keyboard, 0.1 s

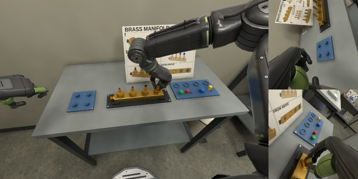R 117 381 374, 0 100 0, 99 0 11, 12, tips 16 32 125, 24 59 126, 6 59 125, -10 43 56, -22 42 51. L -367 326 245, -23 93 29, -80 0 -61, 22, tips 17 -21 106, 17 -73 107, 6 -43 74, -10 -40 66, -21 -39 60. Base. Head -7 47. Camera 1347, 0 74 68, 100 0 0

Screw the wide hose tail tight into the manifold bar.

R> d1 q7 z5 thumb 0 -2 0 index 0 2 0 middle 0 2 0
